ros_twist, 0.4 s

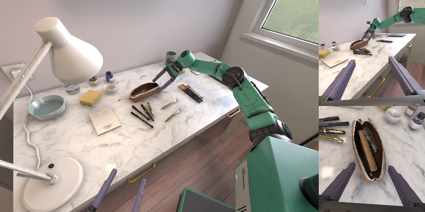R 570 -474 46, 56 42 -71, 69 -71 12, 80. L 447 75 107, 9 -99 -7, -100 -9 0, 80. Camera 341 197 539, 21 -70 -68, -93 -36 8

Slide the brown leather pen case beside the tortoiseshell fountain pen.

right_twist: {linear: {x: -0.027, y: 0.030, z: -0.061}, angular: {x: 0.05, y: 0.17, z: 0.12}}
right_gripper: {position: 0.080}
left_twist: {linear: {x: 0.000, y: 0.000, z: 0.000}, angular: {x: 0.00, y: 0.00, z: 0.00}}
left_gripper: {position: 0.080}
